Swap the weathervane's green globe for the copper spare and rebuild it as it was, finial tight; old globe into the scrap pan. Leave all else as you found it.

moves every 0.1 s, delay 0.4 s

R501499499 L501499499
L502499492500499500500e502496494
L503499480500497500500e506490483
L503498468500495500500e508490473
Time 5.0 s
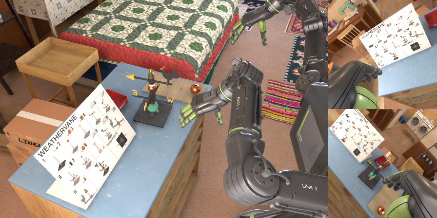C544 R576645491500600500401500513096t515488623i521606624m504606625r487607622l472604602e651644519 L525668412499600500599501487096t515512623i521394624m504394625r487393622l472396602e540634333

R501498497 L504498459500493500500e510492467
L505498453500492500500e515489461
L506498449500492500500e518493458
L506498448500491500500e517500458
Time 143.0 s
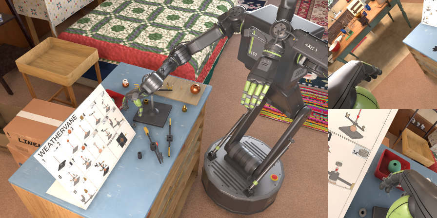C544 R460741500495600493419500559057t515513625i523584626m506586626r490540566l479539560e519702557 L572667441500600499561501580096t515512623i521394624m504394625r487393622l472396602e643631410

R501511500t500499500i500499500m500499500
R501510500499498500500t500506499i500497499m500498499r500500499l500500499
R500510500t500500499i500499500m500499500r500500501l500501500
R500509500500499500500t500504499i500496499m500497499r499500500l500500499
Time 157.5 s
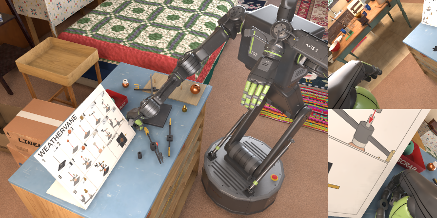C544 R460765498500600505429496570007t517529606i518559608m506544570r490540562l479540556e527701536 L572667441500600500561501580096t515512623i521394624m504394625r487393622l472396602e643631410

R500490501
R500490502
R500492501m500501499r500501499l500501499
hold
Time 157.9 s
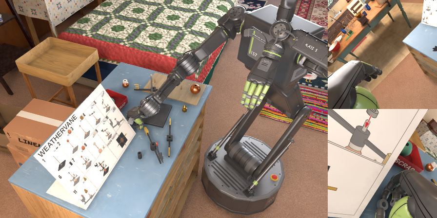C544 R460763498500600505429496570007t517529606i519559608m506544567r491540559l479540553e526702538 L572667441500600499561501580096t515512623i521394624m504394625r487393622l472396602e643631410

hold
hold
R501491501
R501483501
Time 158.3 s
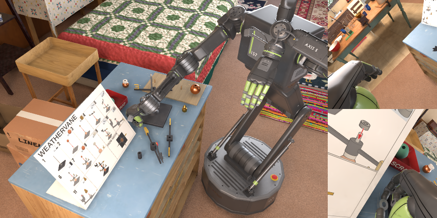C544 R460760499500600505429496570008t517529607i518559608m506544564r490541558l479541552e526701538 L572667441500600499561501580096t515512623i521394624m504394625r487393622l472396602e643631410

R503479500500498501500
R506479498500496500500
R511485495500492500500
R514491492500489500500
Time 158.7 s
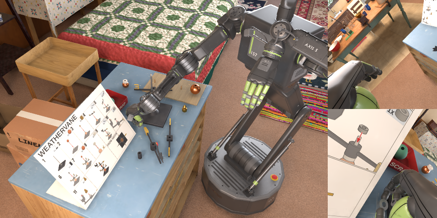C544 R460758498500600505429496570008t517529607i518559608m506545564r490542558l478541552e526701539 L572667441500600500561501580096t515512623i521394624m504394625r487393622l472396602e643631410

R516496491500488499500
R516497489499487499500
R515497488499487500500
R514498487500487500500
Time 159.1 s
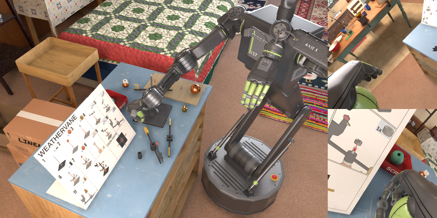C544 R464750496499600505422496562008t517529607i518559608m506545564r490542558l478541552e524703544 L572667441500600500561501580096t515512623i521394624m504394625r487393622l472396602e643631410

R512498485500487499500
R510499484499487499500
R509499484499487500500e499498499
R509499484500487500500
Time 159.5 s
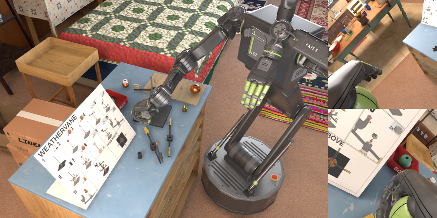C544 R470750490499600505411497546008t517529607i518559608m506545564r490542558l478541552e525706547 L572667441500600500561501580096t515512623i521394624m504394625r487393622l472396602e643631410

R508499483499487500500
R509499483499487499500
R509499484500487499500
R508498483500487500500
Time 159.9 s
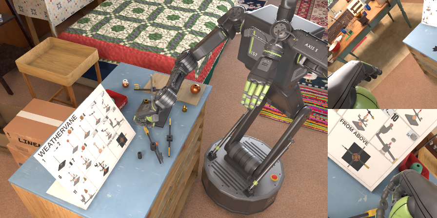C544 R474750484499600504405498530008t517529607i518559608m506545564r490542558l478541552e525706547 L572667441500600500561501580096t515512623i521394624m504394625r487393622l472396602e643631410

R508499483499487500500
R508499484499487500500
R509499484500488500500
R509499484500488500500
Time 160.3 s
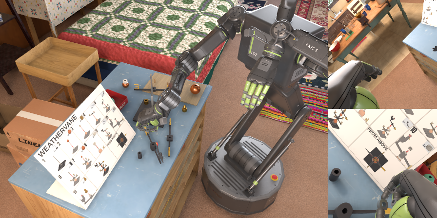C544 R477750475499600504400499509008t517529607i518559608m506545564r490542558l478541552e525705545 L572667441500600499561501580096t515512623i521394624m504394625r487393622l472396602e643631410

R507503486499489499500
R505508490499491499500
R504513495500495500500
R502514499
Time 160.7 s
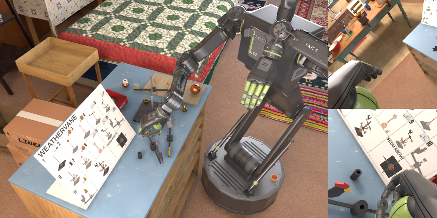C544 R480750467499600504400499490008t517529607i518559608m506545564r490542558l478541552e526705542 L572667441500600499561501580096t515512623i521394624m504394625r487393622l472396602e643631410

R501509501
R500502501
hold
hold
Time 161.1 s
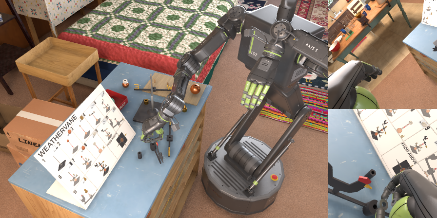C544 R482756464499600504402500482008t517529607i518559608m506545564r490542558l478541552e528706541 L572667441500600500561501580096t515512623i521394624m504394625r487393622l472396602e643631410

R500499501
R501501501
R501502500
R501502500
R500502501
hold
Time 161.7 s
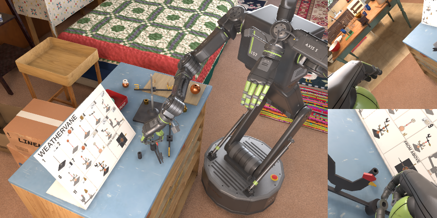C544 R482756464499600504402500482008t517529607i518559608m506545564r490542558l478541552e528706541 L572667441500600500561501580096t515512623i521394624m504394625r487393622l472396602e643631410

R501500501
hold
hold
hold
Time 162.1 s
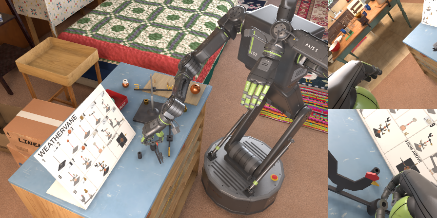C544 R482758464499600504402500482008t517529607i518559608m506545564r490542558l478541552e529707541 L572667441500600500561501580096t515512623i521394624m504394625r487393622l472396602e643631410

R500500502
hold
hold
hold
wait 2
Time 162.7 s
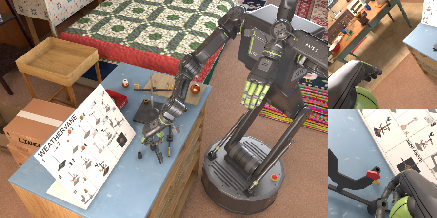C544 R482758464499600504402500482008t517529607i518559608m506545564r490542558l478541552e529707541 L572667441500600500561501580096t515512623i521394624m504394625r487393622l472396602e643631410

hold
R500500502
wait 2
Ri501497499r500501500
Rt500501500i500499500r500501500
Rt500499500i500501500r500499500
Rt499496500i499503500r500499500
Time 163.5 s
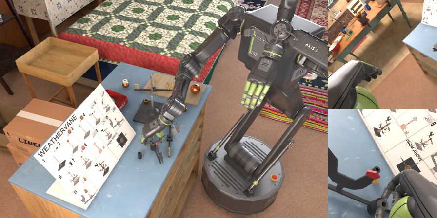C544 R482758464499600504402500482008t517529607i518559608m506545564r490542558l478541552e529707541 L572667441500600500561501580096t515512623i521394624m504394625r487393622l472396602e643631410

Rt499494500i499505500
Rt499491500i498513500m500499504r500500503l500499503
Rt499494500i498514500m500500506r500500504
Rt500499500i499509500m500500506r500499503
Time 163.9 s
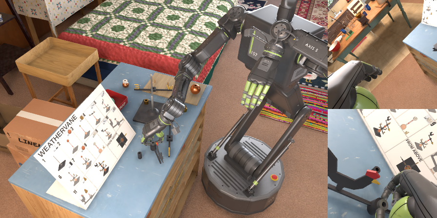C544 R482758464499600504402500482009t517528607i518560608m506545564r490542558l478541552e529707541 L572667441500600500561501580096t515512623i521394624m504394625r487393622l472396602e643631410

Rt501503500i500501500m500500506r500500502l501498503
R501498501i501497500r500500502l501498503
R501496501i500497500m500499503r500500502
R500489501r500500502l500500502
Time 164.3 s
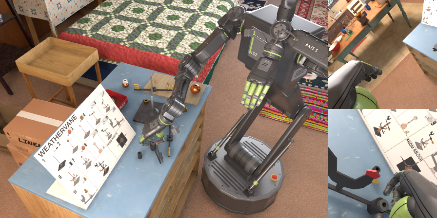C544 R482759464499600504402500482024t516520607i517572608m506544569r490541561l478540555e529707541 L572667441500600500561501580096t515512623i521394624m504394625r487393622l472396602e643631410

R500482501m500500501r500500502
R500479501r500500502e493491501
R500480501r500500502l500500501
R500487501
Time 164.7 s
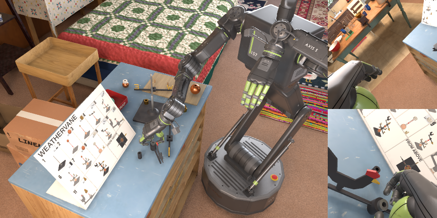C544 R482757464499600504402500482019t517523607i517571608m506543574r490541563l479538558e528707541 L572667441500600500561501580096t515512623i521394624m504394625r487393622l472396602e643631410

R501495501
hold
hold
R500499504t500505500i500495500
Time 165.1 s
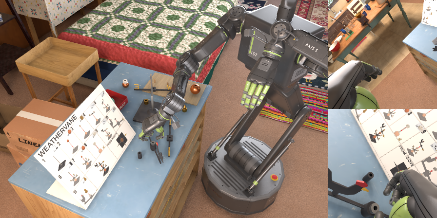C544 R482750464499600504402500482019t517523607i517570608m506544574r490541566l479538559e526704541 L572667441500600500561501580096t515512623i521394624m504394625r487393622l472396602e643631410

R501499506499500501500
R501500509498500501500i500495500
R501501510498500501500i500495500
R502502510497500501500t500501500i500495500
R502503510t500502500i500495500
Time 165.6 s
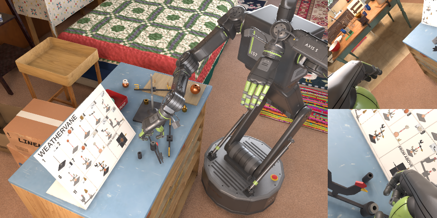C544 R482750464499600504402500482016t517525607i517568608m506544574r490541566l479538559e526705543 L572667441500600500561501580096t515512623i521394624m504394625r487393622l472396602e643631410

R501506508499500501500t500503500i500495500
R500508505499500501500t500504500i500495500
R501510503t501504500i501495500
R501510502t501504500i501495500
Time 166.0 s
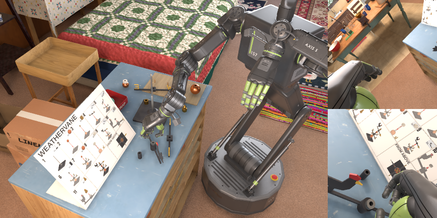C544 R483751468497600500402497482009t517528607i518562608m506544574r490541566l479538559e525707548 L572667441500600500561501580096t515512623i521394624m504394625r487393622l472396602e643631410

R500509501i501495500
R500507500t500503499i501495499
R501505500t499503499
R501503501t500503500i500498500
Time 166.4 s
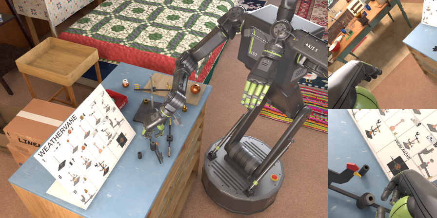C544 R483755470496600499402496482002t518533607i519557608m506544574r490541566l479538559e526709550 L572667441500600500561501580096t515512623i521394624m504394625r487393622l472396602e643631410

Rt500503500
Rt500504500
Rt500505500
Rt500505500
